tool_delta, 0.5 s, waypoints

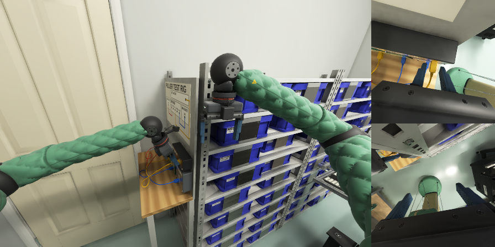R 114 188 377, 0 100 0, 99 0 16, 110. L -49 367 490, 41 90 16, 36 0 -93, 32. Camera 1456, 0 34 94, 100 0 0

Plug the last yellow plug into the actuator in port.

R501500500 L487493467500501500500
